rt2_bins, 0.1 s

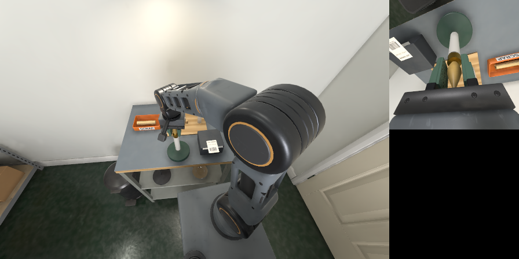R 390 166 179, 0 -1 -100, 24 97 -1, 28. Base. Camera 14 152 652, 61 -12 -78, -19 -98 0

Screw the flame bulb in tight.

0 128 128 128 129 127 170 180 128 128 128
